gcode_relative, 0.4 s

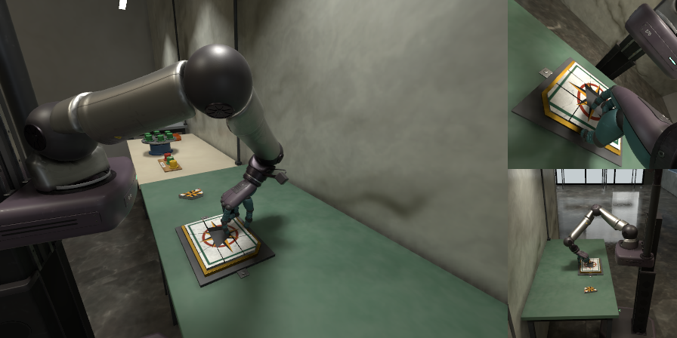R 406 -6 32, -2 0 -100, -99 -17 2, 31, tips 15 16 124, 15 78 125, 6 45 62, -10 43 56, -22 42 51. Base. Camera 259 -557 425, 32 88 -35, 94 -34 0

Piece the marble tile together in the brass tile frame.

G91 G1 X-0.4 Y-0.3 Z2.5 A0.0 B0.0 C0.0 S31.7
M100 (middle) 0.0 -1.6 7.4
M100 (ring) 0.2 -2.9 7.9
M100 (little) 0.6 -2.7 6.8
